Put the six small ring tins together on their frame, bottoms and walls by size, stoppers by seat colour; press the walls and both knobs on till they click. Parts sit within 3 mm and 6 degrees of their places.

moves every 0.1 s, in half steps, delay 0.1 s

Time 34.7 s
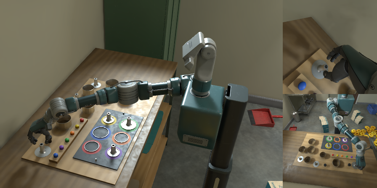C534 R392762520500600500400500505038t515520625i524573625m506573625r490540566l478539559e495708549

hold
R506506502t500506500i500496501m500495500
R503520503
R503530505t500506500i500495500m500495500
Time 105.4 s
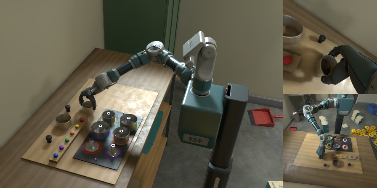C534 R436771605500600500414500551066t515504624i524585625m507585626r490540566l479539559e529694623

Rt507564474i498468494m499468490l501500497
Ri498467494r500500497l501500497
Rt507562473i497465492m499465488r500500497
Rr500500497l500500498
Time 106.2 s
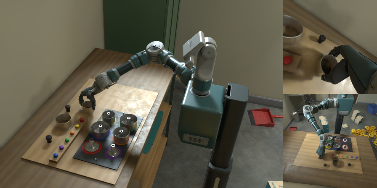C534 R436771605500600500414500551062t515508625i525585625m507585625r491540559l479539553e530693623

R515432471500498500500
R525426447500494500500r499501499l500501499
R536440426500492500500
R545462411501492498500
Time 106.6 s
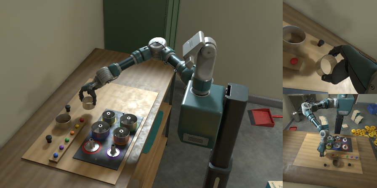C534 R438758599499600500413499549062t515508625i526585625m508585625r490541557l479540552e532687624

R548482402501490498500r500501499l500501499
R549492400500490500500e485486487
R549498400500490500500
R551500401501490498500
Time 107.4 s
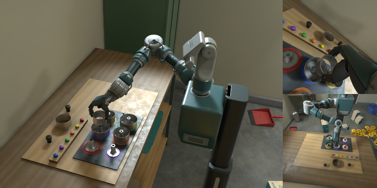C534 R459753558499600501407499537062t515508625i526585625m508585625r490542556l478542551e524682617

R551500401498490499500
R551500401501490498500e449492442
R549500400501490498500
R546502403500492500500
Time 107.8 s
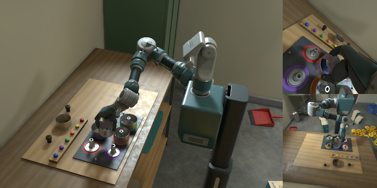C534 R470754537499600500405499530062t517508625i524585625m507585625r490543556l478542551e514681606

R535524431500494500500
R521544461
R509550484
R504544495
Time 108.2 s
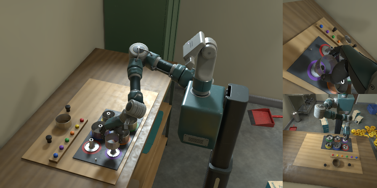C534 R477759522500600501403499526062t517508625i524585625m507585625r490543556l478542551e505685594

R503526499500498500500
hold
Rt505564471m499468490
hold
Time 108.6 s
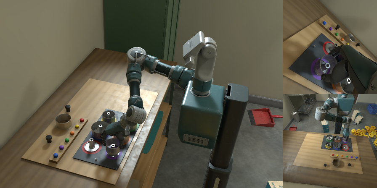C534 R478765521500600500403500525062t517508625i524585625m507585625r490543556l478542551e504688592

R501500498
R501508498498500499500
R503516499496500499500
R503518499
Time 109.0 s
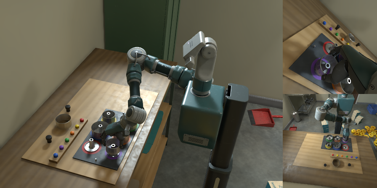C534 R478765521500600500403500525062t516508625i524585625m507585625r490543556l478542551e504689593

R501518498
R501516496
R503514497
R503516497
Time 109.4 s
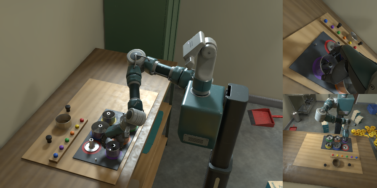C534 R478769521500600499403501525062t515508625i524585625m507585625r490543556l478542551e504692593

R501520498
R501528498
R503534499
R503534499
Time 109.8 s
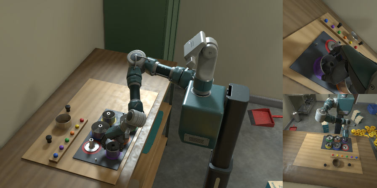C534 R478771521499600498403500525062t515508625i523584625m507585625r490543556l478542551e503693593

R504528499501500496500
R504518501
R504508499
R504498499
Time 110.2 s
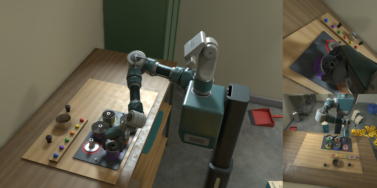C534 R477771521499600498403499525062t515507625i523583625m507584624r490543556l478542551e503693592

R504492499
R504492499
hold
hold
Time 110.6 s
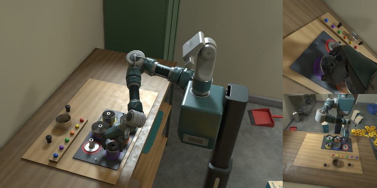C534 R477771521499600499403500525062t516507625i524584625m507584624r490543556l478542551e503693592

R503494499t502537493i499483498m499483497
R503496499t500499500i500499500m500499500
Ri500501500m500501500
Rt500499500i499501500
Rt500499500i499501500m500501500
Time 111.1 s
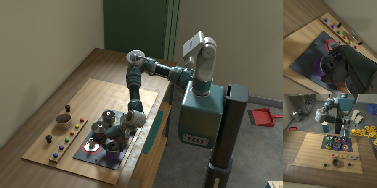C534 R478770521500600499403500525067t516505625i524586625m507586625r490543556l478542551e503693592

Rt500498499i499502500m500502500
R505500497t499493499i500508500m500508500r500498503l500499503
R505496497t499491499i500514500m500514500r500497504
R503480497t499490500i500516499m500516500r500498506l501498506
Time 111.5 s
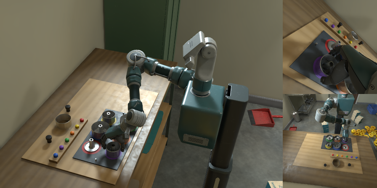C534 R478770521500600499403501525077t516500624i523592625m507592625r490542558l478541552e504692593

R496460501t500490500i500511499m500512500l500499503
R474450517t500494500l500500503
R451452535t500498500r500500502l500500502
R432470550i500498501m499499500r500500502
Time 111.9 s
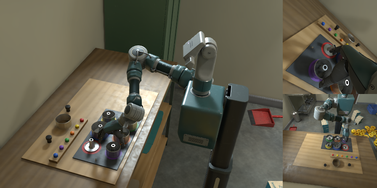C534 R473761525500600499403501525096t515489623i524606624m507607625r490540563l478540557e507686597

R421488557i500497501m499498500r500500502
R419498558502500501500m500497500r500500502l501500501
R417498557
R417498557
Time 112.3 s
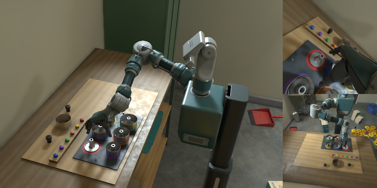C534 R457759536501600499403501525096t515490624i523602626m506604625r490540565l479540559e511685603

R419500558l500499501
R420500559
R419500558
R419500558501500503500e494508494
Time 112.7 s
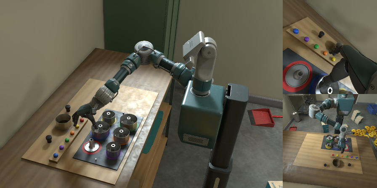C534 R439759550501600499403501525096t515490624i523601626m507604625r490540566l479539560e513686606

R419500556e491504489
R419500556e488514486
R421502557e481522479
R429508551
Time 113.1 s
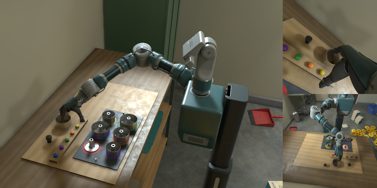C534 R418759564501600500403501525096t515490624i523602626m507604625r490540566l479539560e510689602

R439512541
R457518528
R476520517
R489514507
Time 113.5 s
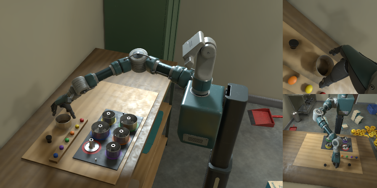C534 R408763571500600500403501525096t515490624i523602626m507604625r490540566l479539560e507693599

hold
hold
hold
hold
R501514498t500504501i500500499m500497500
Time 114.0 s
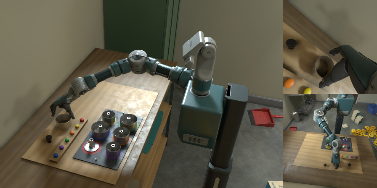C534 R407764572500600500403500525096t515490624i523601626m507604625r490540566l479539560e506695598

R501530498t500510501i500494500m500491501
R503536497t500513500i500491499m500487500
R503528497t500510500m500488500
R503514497t500506500i500496500m500489500
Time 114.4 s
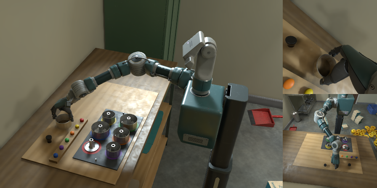C534 R407770572500600500403500525079t515500625i523594626m507594625r490540566l479539560e506698597

R503506497t500512501m500496500
Rt502539497i499484501m499485498r500500498l500501498
Rt504561485i498472498m499473494r500500497l501500497
Rt506566480i498468497m499469493l501500497
